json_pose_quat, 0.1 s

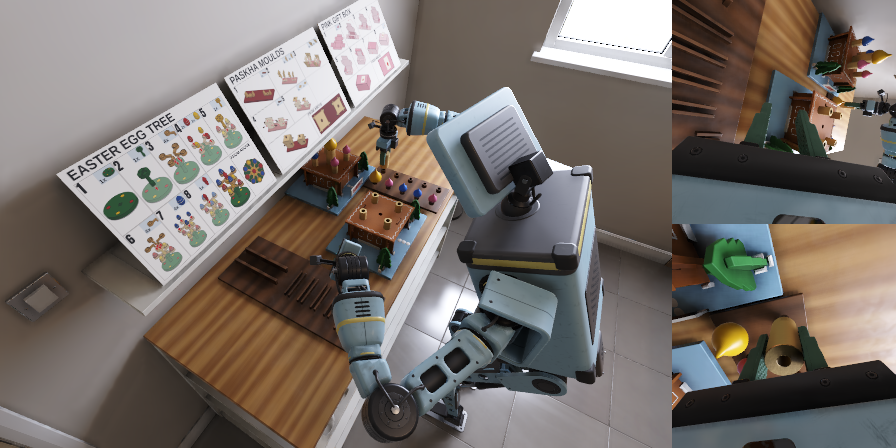R 647 -391 920, 0 1 -100, 1 -100 -1, 37. L 510 219 1022, 50 -56 -66, 2 -75 66, 33. Base. Camera 180 771 1858, 36 -57 -74, -86 -51 -1
{"right": {"position": [0.647, -0.391, 0.920], "rotation": [0.007, -1.000, -0.005, -0.002], "gripper": 0.037}, "left": {"position": [0.510, 0.219, 1.022], "rotation": [0.338, 0.905, 0.098, 0.239], "gripper": 0.033}, "base": [0.000, 0.000, 0.000]}

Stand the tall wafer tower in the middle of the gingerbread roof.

{"right": {"position": [0.645, -0.387, 0.952], "gripper": 0.035}}
